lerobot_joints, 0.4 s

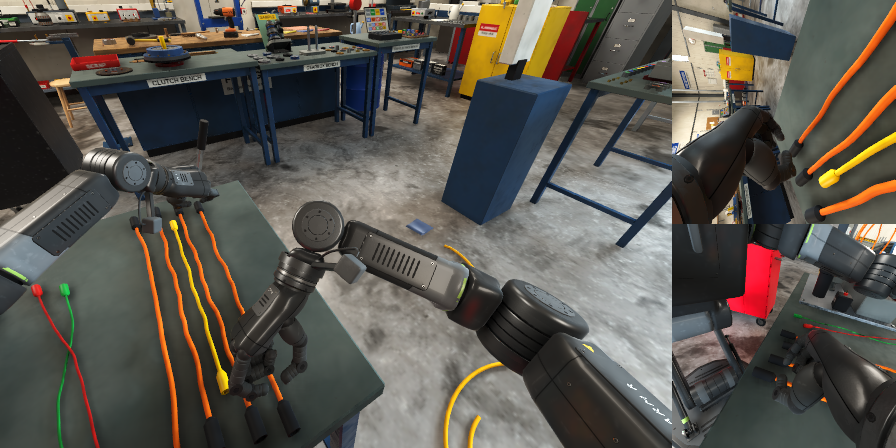R joints 78 8 -67 89 115 -90 -33, 319 81 36, -45 -13 -89, -51 85 14, 7, tips 18 31 107, 18 63 108, 6 43 74, -10 40 66, -22 39 60. L joints 84 43 -62 65 72 -52 -55, 738 347 37, 49 37 -79, -53 84 6, 8, tips 18 -31 107, 18 -64 108, 6 -43 75, -10 -40 66, -21 -39 59. Torso joints 175. Base. Head 0 30. Camera 175 2 444, 76 0 -65, 0 -100 0
{"right_j1.pos": 77.6, "right_j2.pos": 7.9, "right_j3.pos": -67.5, "right_j4.pos": 89.0, "right_j5.pos": 115.3, "right_j6.pos": -89.9, "right_j7.pos": -33.1, "right_grip.pos": 7, "right_thumb_x.pos": 17.6, "right_thumb_y.pos": 31.2, "right_thumb_z.pos": 106.7, "right_index_x.pos": 18.0, "right_index_y.pos": 63.0, "right_index_z.pos": 108.0, "right_middle_x.pos": 6.5, "right_middle_y.pos": 43.2, "right_middle_z.pos": 74.2, "right_ring_x.pos": -9.9, "right_ring_y.pos": 40.2, "right_ring_z.pos": 66.3, "right_little_x.pos": -21.6, "right_little_y.pos": 38.9, "right_little_z.pos": 59.9, "left_j1.pos": 83.7, "left_j2.pos": 43.5, "left_j3.pos": -61.6, "left_j4.pos": 64.8, "left_j5.pos": 71.7, "left_j6.pos": -51.7, "left_j7.pos": -55.1, "left_grip.pos": 8, "left_thumb_x.pos": 18.0, "left_thumb_y.pos": -30.6, "left_thumb_z.pos": 106.6, "left_index_x.pos": 17.7, "left_index_y.pos": -63.6, "left_index_z.pos": 107.8, "left_middle_x.pos": 6.2, "left_middle_y.pos": -43.4, "left_middle_z.pos": 74.7, "left_ring_x.pos": -9.7, "left_ring_y.pos": -39.9, "left_ring_z.pos": 65.8, "left_little_x.pos": -21.4, "left_little_y.pos": -38.7, "left_little_z.pos": 59.2, "t1.pos": 174.8, "forward.pos": 0.0, "left.pos": 0.0, "turn_left.pos": 0.0, "pan.pos": -0.1, "tilt.pos": 30.0}

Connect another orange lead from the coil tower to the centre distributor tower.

{"right_j1.pos": 77.4, "right_j2.pos": 8.0, "right_j3.pos": -67.5, "right_j4.pos": 89.2, "right_j5.pos": 115.3, "right_j6.pos": -89.8, "right_j7.pos": -33.0, "right_grip.pos": 7, "right_thumb_x.pos": 17.5, "right_thumb_y.pos": 31.4, "right_thumb_z.pos": 106.2, "right_index_x.pos": 17.8, "right_index_y.pos": 62.4, "right_index_z.pos": 107.4, "right_middle_x.pos": 5.6, "right_middle_y.pos": 43.2, "right_middle_z.pos": 73.8, "right_ring_x.pos": -9.9, "right_ring_y.pos": 40.2, "right_ring_z.pos": 66.6, "right_little_x.pos": -21.4, "right_little_y.pos": 39.3, "right_little_z.pos": 59.6, "left_j1.pos": 83.7, "left_j2.pos": 43.2, "left_j3.pos": -61.8, "left_j4.pos": 64.2, "left_j5.pos": 71.3, "left_j6.pos": -51.6, "left_j7.pos": -55.4, "left_grip.pos": 8, "left_thumb_x.pos": 18.0, "left_thumb_y.pos": -30.5, "left_thumb_z.pos": 106.7, "left_index_x.pos": 17.7, "left_index_y.pos": -63.2, "left_index_z.pos": 107.7, "left_middle_x.pos": 6.1, "left_middle_y.pos": -43.6, "left_middle_z.pos": 74.5, "left_ring_x.pos": -9.8, "left_ring_y.pos": -39.8, "left_ring_z.pos": 65.8, "left_little_x.pos": -21.2, "left_little_y.pos": -38.8, "left_little_z.pos": 59.2, "t1.pos": 174.9, "forward.pos": -0.1, "left.pos": 0.0, "turn_left.pos": 0.0, "pan.pos": -0.2, "tilt.pos": 30.1}
